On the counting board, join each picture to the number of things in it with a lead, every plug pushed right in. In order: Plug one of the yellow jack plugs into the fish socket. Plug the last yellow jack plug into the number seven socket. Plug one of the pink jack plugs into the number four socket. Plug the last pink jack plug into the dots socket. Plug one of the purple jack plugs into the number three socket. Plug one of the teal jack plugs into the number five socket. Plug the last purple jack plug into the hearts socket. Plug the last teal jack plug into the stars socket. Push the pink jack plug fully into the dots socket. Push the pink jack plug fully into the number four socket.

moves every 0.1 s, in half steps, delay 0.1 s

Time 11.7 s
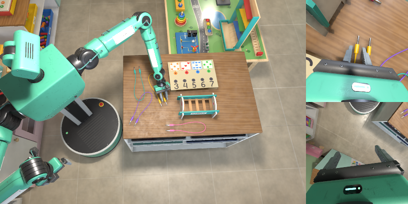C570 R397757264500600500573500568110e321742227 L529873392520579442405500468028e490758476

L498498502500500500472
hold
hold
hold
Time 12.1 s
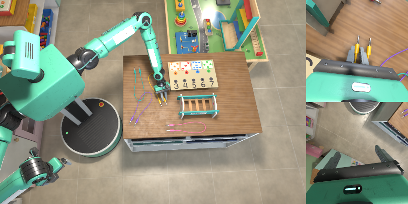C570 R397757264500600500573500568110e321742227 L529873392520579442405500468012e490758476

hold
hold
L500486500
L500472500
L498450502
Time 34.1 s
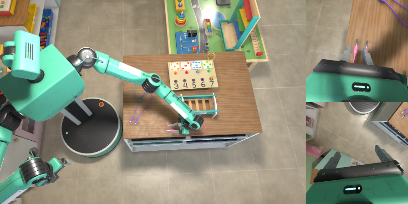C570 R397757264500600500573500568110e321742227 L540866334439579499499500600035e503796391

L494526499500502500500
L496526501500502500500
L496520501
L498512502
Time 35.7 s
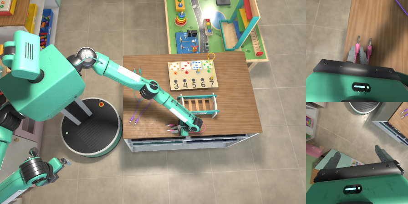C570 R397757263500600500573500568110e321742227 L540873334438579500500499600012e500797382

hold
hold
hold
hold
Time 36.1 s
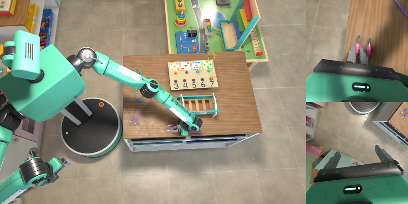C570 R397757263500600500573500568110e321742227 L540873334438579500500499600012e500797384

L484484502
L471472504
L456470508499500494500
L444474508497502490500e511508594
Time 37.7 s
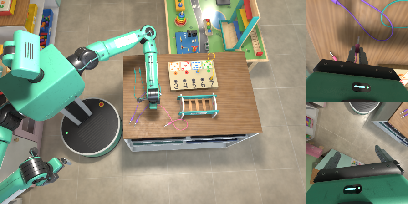C570 R397757264500600500573500568110e321742227 L509854381512599499508500600012e493764471

L552468617497506453500
L565466610497506453500
L578468602495506451500e457408532
L589470596493506451500
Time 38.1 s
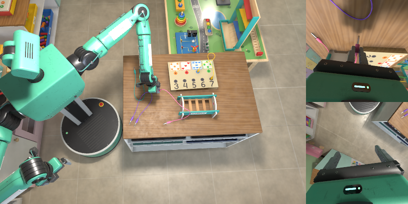C570 R397757264500600500573500568110e321743227 L521847406546589495512499599012e483739481

L601474585493504451500
L611480572493504452500
L620488551495504463500
L622498534497502475500
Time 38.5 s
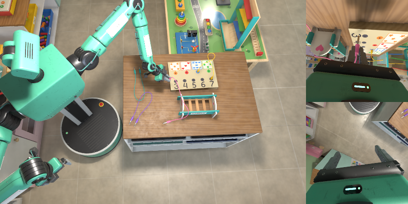C570 R397757264500600500573500568110e321743227 L544843423572568489515500599012e480735484

L612514520498500488500
L591528511
L556530504
L520528501500500498500
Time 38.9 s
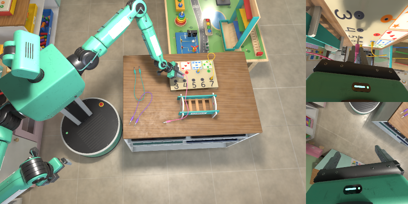C570 R397757264500600500573500568110e321743227 L566847428577562488516500599012e484744482

L502516498
hold
L498498500
hold
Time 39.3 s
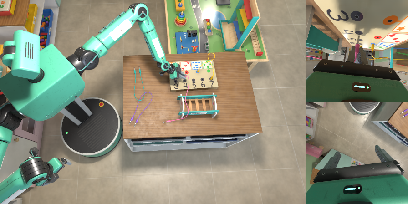C570 R397757264500600500573500568110e321743227 L567851428578562488516500599012e485746481

hold
L500502498498500498500
L500510498
L500514498
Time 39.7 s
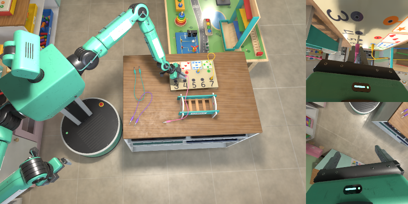C570 R397757264500600500573500568110e321743227 L568852427578561487516500599012e486747480

L498514500
L496516501
L496520501
L498524500
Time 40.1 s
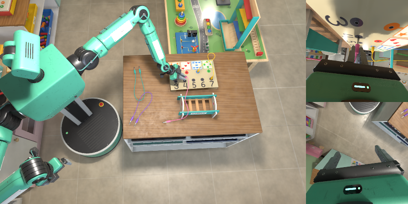C570 R397757264500600500573500568110e321743227 L568856427578561487516500599012e487750479

L496528499
L496528499
L498530500
L498524500
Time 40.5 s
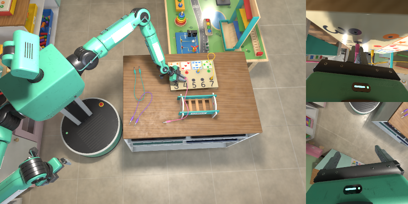C570 R396757263500600500573500568110e321743227 L568860427579560487516500599012e488754478

hold
L496508499
L496498499
L496496499
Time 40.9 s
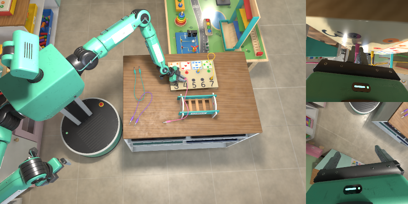C570 R397757263500600500573500568110e321743227 L568861427579560488516500599012e488754478

hold
hold
hold
L496496499500500500516
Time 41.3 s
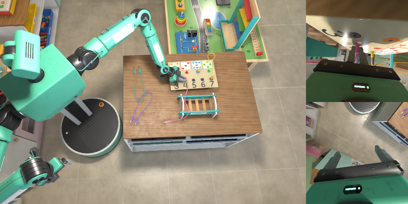C570 R397757264500600500573500568110e321743227 L568861427578561487516500599012e488754478

hold
hold
L498496502
L498496502
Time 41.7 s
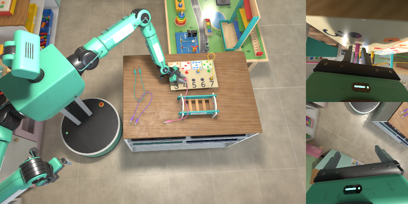C570 R397757263500600500573500568110e321743227 L568861427578561487516500599028e488753478

L488486502
L473470504500500502500
L458444500501498508500
L447418490502494514507
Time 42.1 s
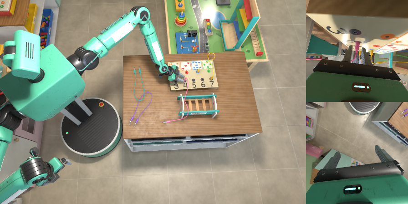C570 R397757264500600500573500568110e321743227 L563855428577563488515500599028e486747480

L443414460503490523500
L448424428504488529500
L452446400503490533500
L453466388501490533500
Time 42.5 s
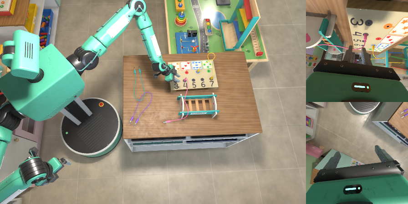C570 R397757263500600500573500568110e321743227 L552839414564577495507500600030e483739481

L454484380501488533500
L459494379501488535500
L461506377499488534500
L463516378499488532500e550624418
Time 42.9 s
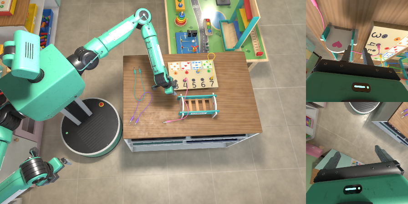C570 R397757264500600500573500568110e321742227 L544838388543590500498501600035e493760472

L465528380499488532500e546616402
L468540382499488532500e540606393
L471558391497488532500
L473572403495488532500
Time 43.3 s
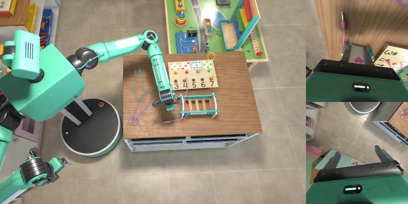C570 R397757263500600500573500568110e321743227 L537847362519598502489500599035e501783451

L480582428496490528500
L486582456497492522500
L493564481496494514500
L497540495497496508500
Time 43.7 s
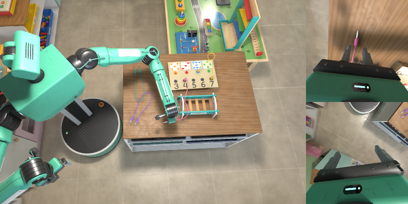C570 R397757263500600500573500568110e321742227 L535864351501600500483500598035e501795438

L498518502
hold
hold
hold
hold
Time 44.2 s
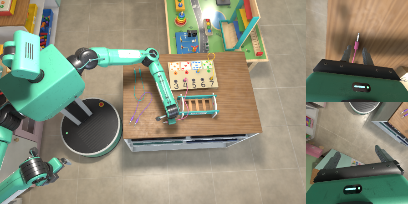C570 R397757263500600500573500568110e321742227 L535867351500600499482501598035e501796437

hold
L500498498
hold
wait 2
L498510502500500500493
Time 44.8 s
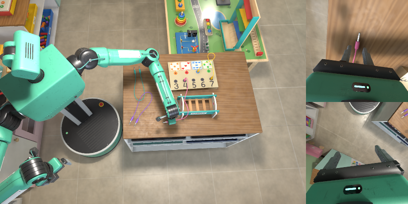C570 R397757263500600500573500568110e321742227 L535867351500600499482501598035e501797437

L496522501
L496528499502502500500
L496526499
L496520499
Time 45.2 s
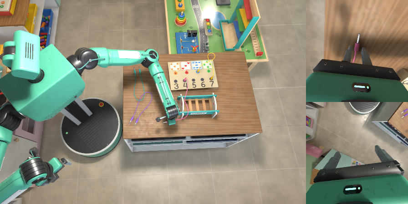C570 R397757263500600500573500568110e321742227 L535872351500600500483500598028e500799435

L498512502
L498504502
hold
L498498500500500498472
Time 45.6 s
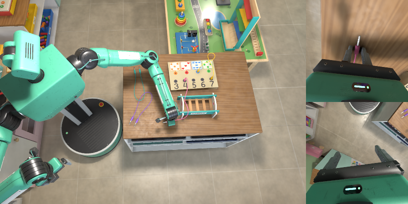C570 R397757263500600500573500568110e321742227 L534874351500600500483500599028e500800435

hold
hold
hold
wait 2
L498486502
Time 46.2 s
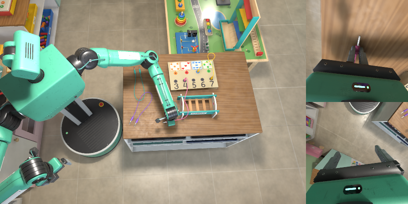C570 R397757263500600500573500568110e321742227 L534874350500600501483500599012e500800435

L496472497500502500500
L490458482498514502500
L483454463498526502500
L477476446500530500500e508502455
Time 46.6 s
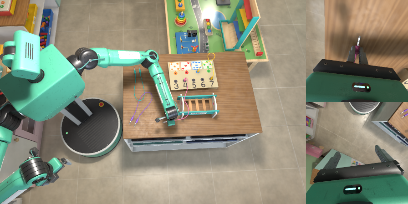C570 R397757264500600500573500568110e321742227 L533868348500600500490500599012e501798434

L476508444500528500500e504514446
L483528461500524500500e498518459
L491534480500518500500
L497528495
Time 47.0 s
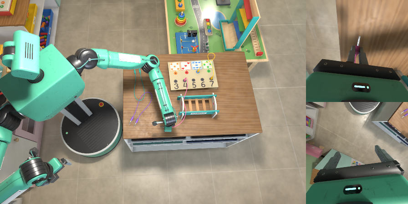C570 R397757263500600500573500568110e321742227 L530871338500600500509500600012e501801426

L496518501498504500515
L498506502498500500506
hold
hold
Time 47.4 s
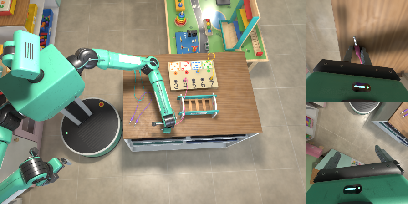C570 R397757264500600500573500568110e321742227 L529874338499600499512501599018e501802425

L498498500502500502500
L498496502502500512500
L498494502504500527500
L500494502505500547500
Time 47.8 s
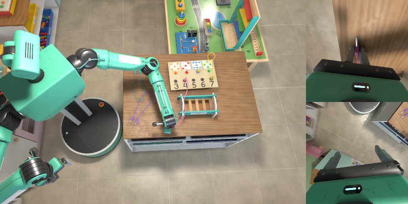C570 R397757263500600500573500568110e321742227 L529874338493600501512500599018e501802423

L498494500507500562500
L498492500509500564500
L498492500507500562500
L498492500507500553500
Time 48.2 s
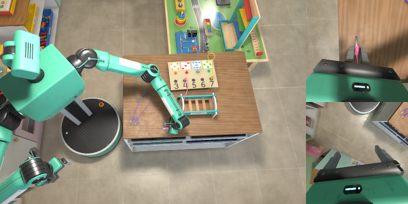C570 R397757263500600500573500568110e321742227 L530873338451587506512500599018e501804404

L496494501506500541500
L496496501505500523500
L495498503503500508500
hold
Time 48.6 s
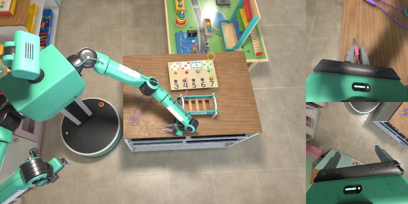C570 R397757263500600500573500568110e321742227 L530872337429570508511501599018e499802388

L497498504
hold
hold
hold
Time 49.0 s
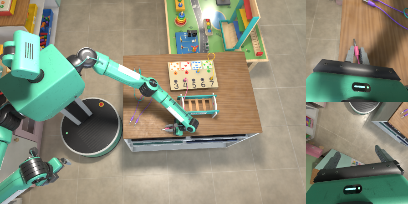C570 R397757263500600500573500568110e321742227 L530872338429570508511500599018e499802388

L502498502500502498500
L506496503
L504496503500500498500
L502496502
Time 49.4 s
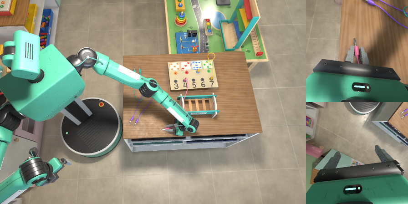C570 R397757263500600500573500568110e321742227 L531872338430571509512500599018e499801386

hold
hold
hold
L495498503500500500491
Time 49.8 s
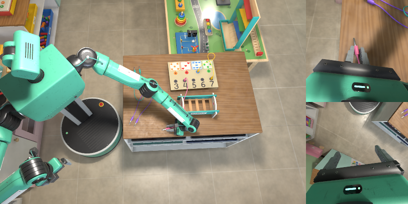C570 R397757263500600500573500568110e321742227 L531872338430571509512500599018e499801386

L495498503500500500482
hold
hold
hold
hold
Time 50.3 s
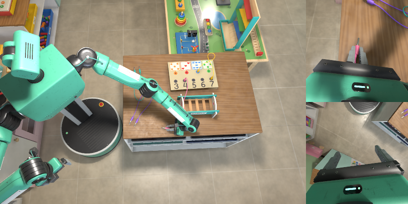C570 R397757263500600500573500568110e321742227 L531872338430571509512500599012e499801386

L496480501
L498456502
L500420500498500498500
L502390500499498494500e532464559
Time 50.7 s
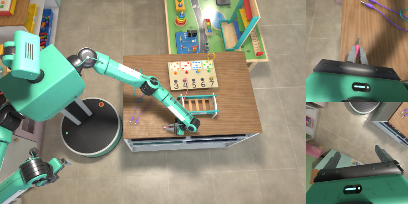C570 R397757263500600500573500568110e321742227 L531863338431572509512500599012e501800393

L513376510498496484500e543434579
L523378521498492473500e540426587
L541386538497490465500e526434589
L557396553496490459500e518438585
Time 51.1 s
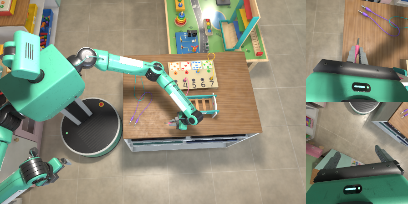C570 R397757263500600500573500568110e321742227 L537838342446584505507499600012e509786413

L568408564496488457500
L574418573498488457500
L579430584500488456500
L582442592501490454500
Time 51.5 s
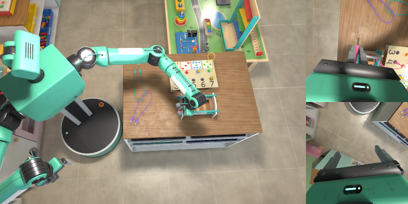C570 R397757263500600500573500568110e321742227 L553821358475597500498499600012e510774433

L580458602501490454500
L577472610503488454500
L575486614505488454500
L572496615505488454500
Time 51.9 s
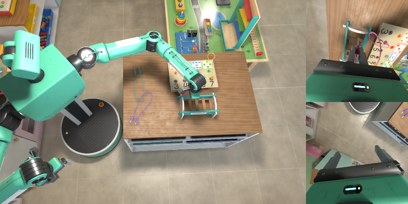C570 R397757264500600500573500568110e321742227 L570815382510600501489500599012e504767452

L570502617505488454500
L570504619507488452500
L570506617509490453500
L570510617508490455500
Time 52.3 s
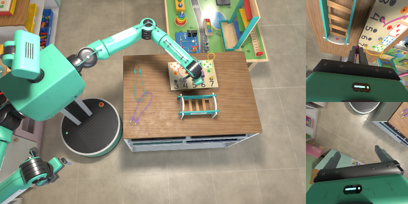C570 R397757264500600500573500568110e321742227 L586816407542590509481500598012e496760468

L570518615508488455500
L571528609510488457500
L572542601509492467500
L570558593505496480500
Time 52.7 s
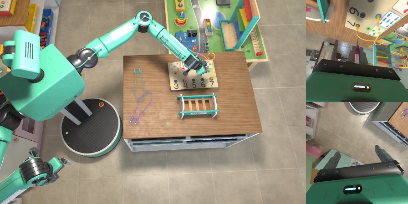C570 R397757264500600500573500568110e321742227 L602822431565573518473500596012e492757473

L565576580501498490500
L557590565
L538596544
L521590525e520550456
